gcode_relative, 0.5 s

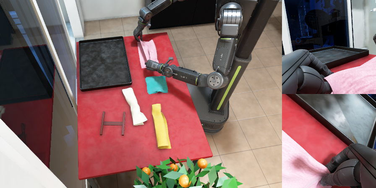R 581 -10 42, -32 -3 -95, 86 40 -31, 0, tips 12 35 106, 20 43 106, 5 44 107, -8 36 47, -18 35 42. L 479 202 43, 42 -61 -68, -90 -16 -41, 0, tips 12 -35 105, 21 -41 105, 3 -39 106, -8 -36 47, -18 -35 43. Base. Camera 293 1263 1161, 13 -58 -81, -97 -23 1

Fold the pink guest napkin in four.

T1 G91 G1 X4.0 Y1.9 Z-12.6 A-0.6 B1.5 C0.0 S0.2
T2 G91 G1 X3.0 Y1.5 Z-7.4
